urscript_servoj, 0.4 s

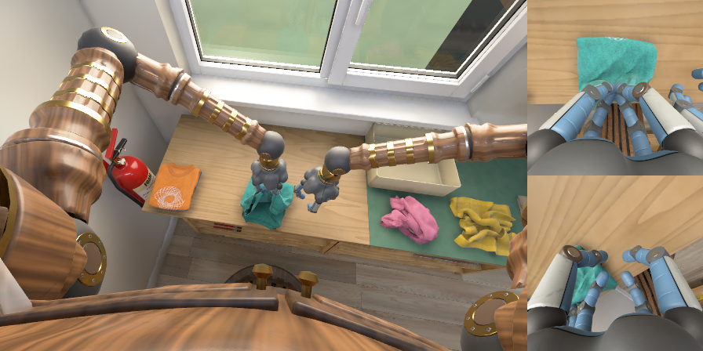R joints 40 81 -130 118 60 -54 -90, 481 -118 939, 0 11 -99, -100 0 0, 43, tips 0 -32 179, 31 0 179, 0 31 179, -31 0 179. L joints 25 84 -128 115 64 -60 -126, 490 51 964, 2 0 -100, 70 -71 1, 2, tips 0 10 179, 8 -1 180, 0 -11 180, -12 -2 181. Torso joints 564. Base. Camera 102 9 1790, 46 7 -88, 15 -99 0
servoj([0.6917, 1.4089, -2.2759, 2.0509, 1.0388, -0.9496, -1.5763]) # right
rq_move(199) # right
set_thumb([0.000, -0.032, 0.179]) # right
set_index([0.031, 0.000, 0.179]) # right
set_middle([0.000, 0.031, 0.179]) # right
set_ring([-0.031, 0.000, 0.179]) # right
servoj([0.4436, 1.4682, -2.2272, 2.0157, 1.1194, -1.0467, -2.2004]) # left
rq_move(253) # left
set_thumb([0.000, 0.010, 0.179]) # left
set_index([0.008, -0.001, 0.180]) # left
set_middle([0.000, -0.011, 0.180]) # left
set_ring([-0.012, -0.002, 0.181]) # left
set_torso([0.564])
set_base([0.000, 0.000, 0.0000])

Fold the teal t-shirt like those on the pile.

set_index([0.032, 0.000, 0.179]) # right
servoj([0.4530, 1.5244, -2.1806, 1.9992, 1.1616, -1.0527, -2.2479]) # left
rq_move(255) # left
set_thumb([0.000, -0.017, 0.160]) # left
set_index([-0.030, 0.000, 0.148]) # left
set_middle([0.000, 0.029, 0.149]) # left
set_ring([0.029, 0.000, 0.149]) # left
